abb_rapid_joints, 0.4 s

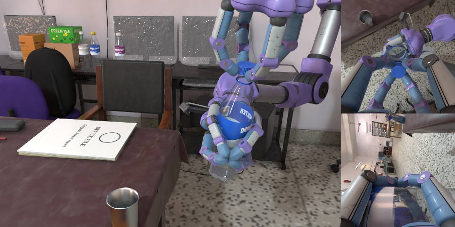R joints 20 -6 85 -141 59 -38, 777 -27 1000, 70 68 -19, -53 32 -78, 8, tips 0 -12 170, 10 0 169, -1 15 168, -11 2 167. L joints 83 -18 30 73 -146 144, 741 -32 1174, -7 -26 -96, -45 -85 26, 27, tips 0 25 177, 23 0 177, -1 -21 176, -22 0 176. Camera 1147 317 1307, -52 -76 -39, -82 57 -1
T_ROB_R: MoveAbsJ [19.7,-6.4,85.4,-140.9,59.0,-38.4], vmax, fine, tool0;
T_ROB_R: g_MoveTo 7.6;
T_ROB_R: Set_thumb [0.0,-12.0,170.0];
T_ROB_R: Set_index [9.8,-0.5,168.7];
T_ROB_R: Set_middle [-1.3,15.2,167.8];
T_ROB_R: Set_ring [-11.4,2.1,167.2];
T_ROB_L: MoveAbsJ [83.0,-17.5,29.6,73.1,-145.9,144.2], vmax, fine, tool0;
T_ROB_L: g_MoveTo 27.0;
T_ROB_L: Set_thumb [0.0,25.4,177.2];
T_ROB_L: Set_index [23.4,0.2,176.6];
T_ROB_L: Set_middle [-1.1,-21.1,176.1];
T_ROB_L: Set_ring [-22.4,0.1,175.9];

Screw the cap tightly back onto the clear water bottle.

T_ROB_R: MoveAbsJ [19.9,-6.6,86.0,-142.6,59.8,-37.5], vmax, fine, tool0;
T_ROB_R: g_MoveTo 0.0;
T_ROB_R: Set_thumb [0.0,-3.1,165.0];
T_ROB_R: Set_index [-8.2,-0.3,157.7];
T_ROB_R: Set_middle [0.5,1.3,160.8];
T_ROB_R: Set_ring [1.0,0.2,160.4];
T_ROB_L: MoveAbsJ [83.0,-17.4,29.2,73.0,-145.5,143.8], vmax, fine, tool0;
T_ROB_L: g_MoveTo 11.8;
T_ROB_L: Set_thumb [-1.0,13.1,170.9];
T_ROB_L: Set_index [5.2,-1.9,166.3];
T_ROB_L: Set_middle [0.7,-7.2,169.1];
T_ROB_L: Set_ring [-7.4,-0.9,167.9];
